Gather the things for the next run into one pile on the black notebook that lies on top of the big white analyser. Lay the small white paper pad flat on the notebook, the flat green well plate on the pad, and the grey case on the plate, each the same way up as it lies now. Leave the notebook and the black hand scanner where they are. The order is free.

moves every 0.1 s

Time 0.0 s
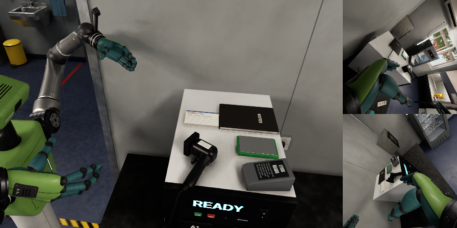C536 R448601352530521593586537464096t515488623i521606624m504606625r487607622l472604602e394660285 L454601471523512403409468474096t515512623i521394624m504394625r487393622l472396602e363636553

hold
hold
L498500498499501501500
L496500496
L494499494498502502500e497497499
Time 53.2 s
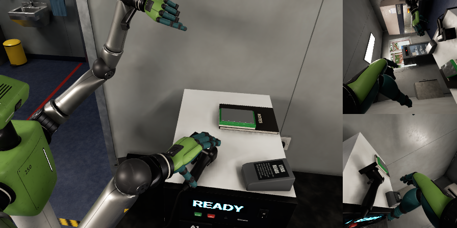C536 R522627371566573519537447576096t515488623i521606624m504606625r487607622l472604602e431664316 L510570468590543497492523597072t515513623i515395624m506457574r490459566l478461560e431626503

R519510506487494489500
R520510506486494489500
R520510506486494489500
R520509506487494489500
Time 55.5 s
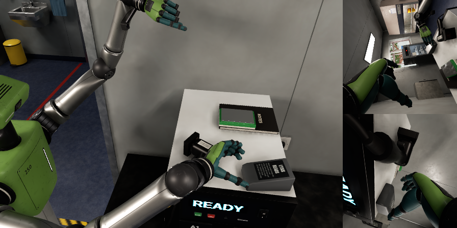C536 R549638378591540506496494600080t515488623i517606624m504560610r487565615l474579609e440664335 L510570468590543497492524597072t515513623i515395624m506457574r490459566l478461560e431626503

Ri498500500m502483465r502475452l505460452
Rr501496474l502487464
Rl500500483
Rl500501496
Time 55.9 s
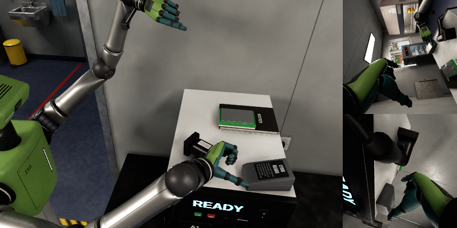C536 R549638378591540506496494600072t515488623i515605624m506543575r490540568l478538563e440664335 L510570468590543497492524597072t515513623i515395624m506457574r490459566l478461560e431626503

Rr500500498l500501497
Rr500500499
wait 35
R506504500
R513508500500501499500t500507502i500493502m500500499r500500499l501500499
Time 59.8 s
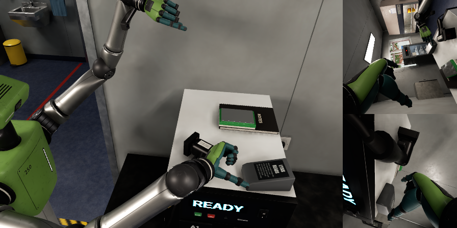C536 R550639378591540506496494600072t515488623i515606624m506543575r490540566l478539560e440663336 L510569468590543497492524597072t515513623i515395624m506457574r490459566l478461560e431626503

R516511500t500502501i500498501r500501500l501500500
R516513500500500499500t500508502i500493502
R513512500500500499500t500499500i500502500
R510511501
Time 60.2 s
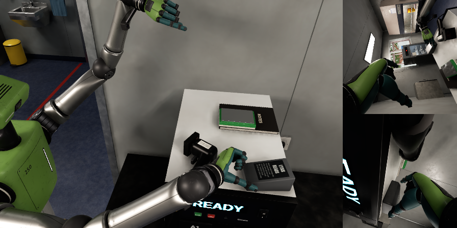C536 R557644378592539506496494600063t515494625i515600626m506543574r490541566l479539560e442663342 L510570468590543497492524597072t515513623i515395624m506457574r490459566l478461560e431626503

R506510500
R503507500
R501504499
hold
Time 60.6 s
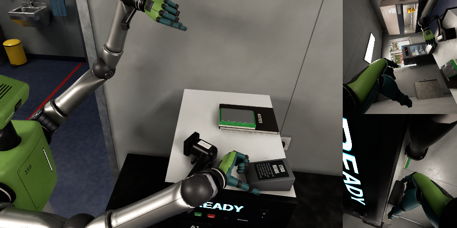C536 R558647378592539506496494600067t515491624i515601625m506543574r490541566l479539560e442664343 L510570468590543497492524597072t515513623i515395624m506457574r490459566l478461560e431626503

R500500500
Rt500503500i500498500
Rt500509500i500493500
Rt500509501i500495500
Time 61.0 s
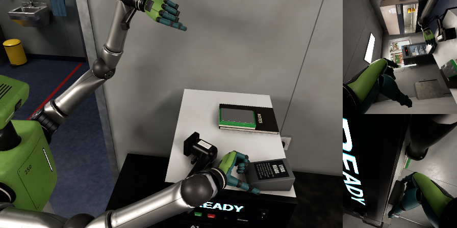C536 R558647378592539506496494600059t515496625i515596626m506543574r490541566l479539560e442664343 L510570468590543497492524597072t515513623i515395624m506457574r490459566l478461560e431626503

Rt500513503i500490502m500500499r500500499l500500499
Rt501526500i501474501m500500497r500500497l500500497
Rt502538497i502462497m500500497
Rt502537496m500500497r500500497l501500497
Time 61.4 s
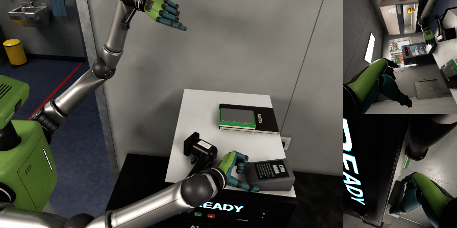C536 R558647378592539506496494600050t515502626i515589627m506543571r490541563l479539557e442664343 L510570468590543497492524597072t515513623i515395624m506457574r490459566l478461560e431626503

Rt501537496i502468497m500500497r500500497l501501497
Rm500500497
Rt502537496m500500497r500500497l500500498
Rm500500497l500500498
Rm500500497r500501497l500500498
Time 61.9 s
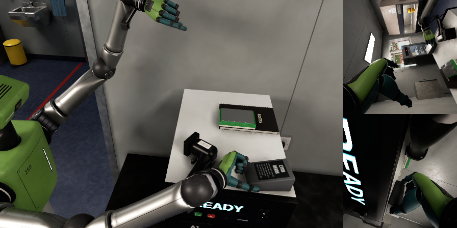C536 R559647378592539506496494600050t515502625i515589627m506543567r490540560l479540554e442664343 L510570468590543497492524597072t515513623i515395624m506457574r490459566l478461560e431626503

hold
Rm500501498r500501498l500501498
hold
Rm500501498r499501498
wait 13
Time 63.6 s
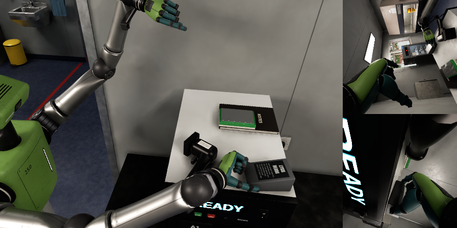C536 R558647378592539506496494600050t515502625i515589627m506545563r490542556l478541551e442664343 L510570468590543497492524597072t515513623i515395624m506457574r490459566l478461560e431626503

R494492500
R487481501e496498485
R479470504500501499500
R474463510
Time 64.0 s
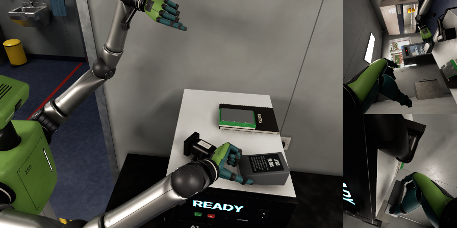C536 R552638379592538505497494600050t516502625i516589627m506545563r490542556l478541551e441663338 L510570468590543497492524597072t515513623i515395624m506457574r490459566l478461560e431626503

R474462520500501500500
R477464529500502500500
R482471539500502500500
R487478546500503500500
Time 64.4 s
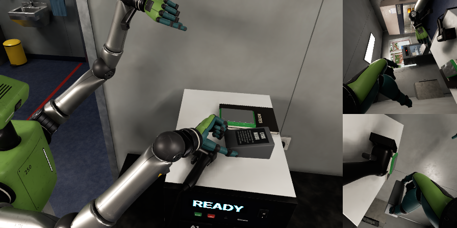C536 R543624393592539502500494600050t516502625i516589627m506545563r490542556l478541551e440656339 L510570468590543497492523597072t515513623i515395624m506457574r490459566l478461560e431626503

R493485550500503500500
R497492552500503499500e502485529
R501498553500504499500
R504502551500504500500
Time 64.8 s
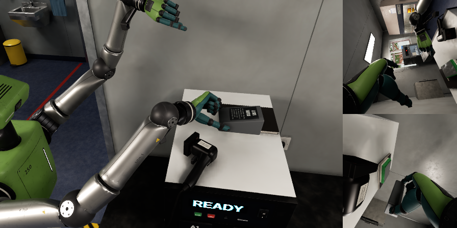C536 R542621415592539497506494600050t516502625i516589627m506545563r490542556l478541551e441650352 L510570468590543497492523597072t515513623i515395624m506457574r490459566l478461560e431626503

R507507552500503500500
R508510552500503499500e496488543
R509513549500503499500e492486544
R509514544500503499500e489488549
